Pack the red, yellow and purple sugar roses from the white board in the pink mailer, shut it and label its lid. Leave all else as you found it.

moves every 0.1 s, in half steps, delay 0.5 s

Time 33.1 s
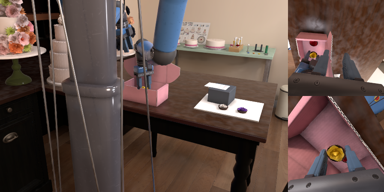C521 R501618579505600503415506448046e519551500 L479570611524596514548476585036e439546535

R502500499
hold
hold
hold
hold
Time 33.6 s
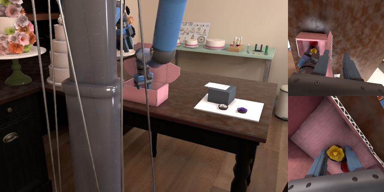C521 R501627579505600503415506448046e519550502 L479570611524596514548476585036e439546535

R500460500
R502422499
R511404494
R525408483498500501503
R553434467
R579466454
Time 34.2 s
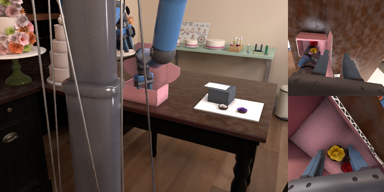C521 R501626578505600503415506448060e519550501 L479570611524596514548476585036e439546535

R591488448
R592496446498500501500
R591500445
R591500445500500500503
R592500446
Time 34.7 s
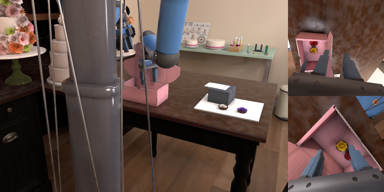C521 R510605574504600503415505448063e522553495 L479570611524596514548476585036e439546535

R592502446497500500500
R594504448
R597504453
R598508457500500500500
R599512461
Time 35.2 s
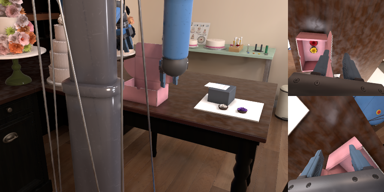C521 R535604559502600503415504448066e528556479 L479570611524596514548476585036e439546535

R601512467497500500500
R602512472
R603514476
R605516479
R607514481500500500500
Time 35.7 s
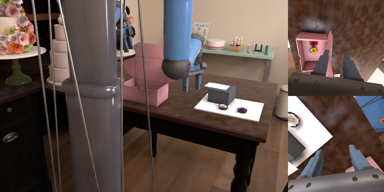C521 R561606546501600502415502448066e529557472 L479570611524596514548476585036e439546535

R607514481
R607514485497500500500
R604514488
R593512489
R574510491
